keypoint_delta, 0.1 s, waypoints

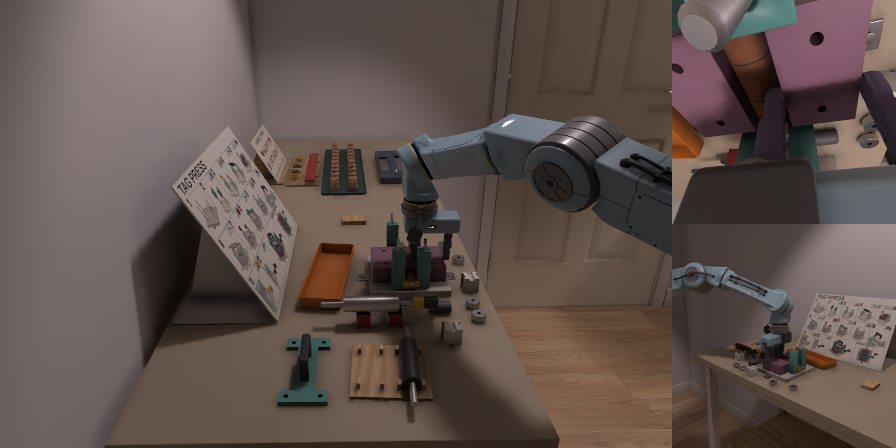R 149 469 894, -1 100 2, 100 1 -1, 53. Base. Camera 529, -1 41 91, 100 3 0

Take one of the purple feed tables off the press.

R500459500510500501491499501 B500500500
